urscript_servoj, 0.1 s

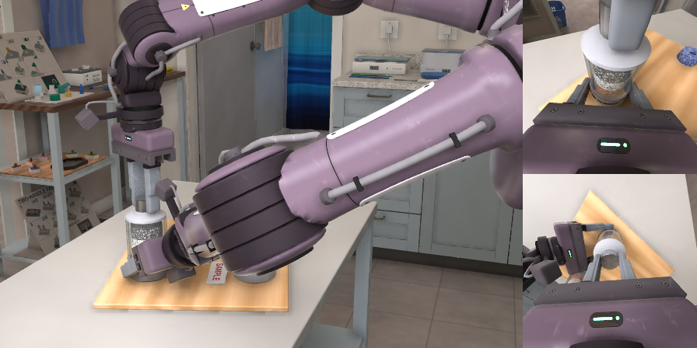R joints 104 -1 -135 45 -65 41 -99, 645 -98 133, 0 0 -100, 86 -51 0, 31. L joints 63 17 -99 74 -2 -27 -98, 642 -95 27, 70 -49 -52, -58 -82 0, 69. Torso joints 719. Base. Camera 183 788 463, 28 -92 -28, -96 -29 0
servoj([1.8150, -0.0222, -2.3504, 0.7852, -1.1411, 0.7134, -1.7334]) # right
rq_move(183) # right
servoj([1.0990, 0.2983, -1.7239, 1.2923, -0.0367, -0.4631, -1.7186]) # left
rq_move(94) # left
set_torso([0.719])
set_base([0.000, 0.000, 0.0000])

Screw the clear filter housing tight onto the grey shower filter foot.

servoj([1.8110, -0.0247, -2.3495, 0.7771, -1.1450, 0.7138, -1.7217]) # right
rq_move(195) # right
servoj([1.0999, 0.2969, -1.7217, 1.2900, -0.0461, -0.4629, -1.7153]) # left
rq_move(112) # left
set_base([0.000, 0.000, 0.0001])
